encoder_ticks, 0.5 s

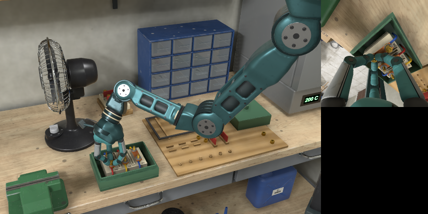R joints -16 25 81 34 -84 124, 520 191 74, 0 0 -100, -24 -97 0, 9, tips 0 -11 151, 9 5 152, -14 8 153. Torso joints 824. Base. Camera -112 836 833, 48 -70 -53, -82 -57 2
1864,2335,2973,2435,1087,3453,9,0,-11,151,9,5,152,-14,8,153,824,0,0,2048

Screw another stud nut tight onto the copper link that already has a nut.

1862,2332,2977,2435,1083,3455,16,0,-15,151,13,7,152,-17,10,153,824,0,0,2048
